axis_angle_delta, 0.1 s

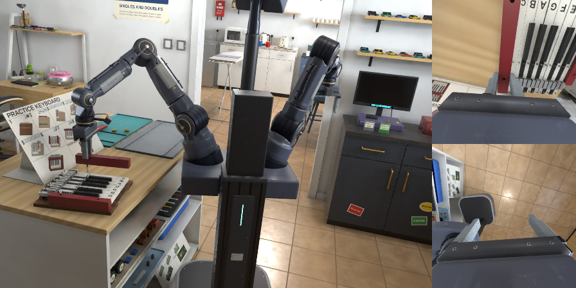R 285 -426 1108, 0 0 -100, 0 -100 0, 110. L -56 601 963, 0 -1 -100, -99 14 0, 24. Base. Camera -1402 216 1544, 93 -8 -35, -5 -100 8

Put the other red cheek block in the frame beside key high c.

right position: 0.0 0.0 0.0
left position: 0.0 0.0 -0.5; rotation: -0.65 0.22 0.73 0.1; gripper: 0.0
base: 0.0 0.0 0.0
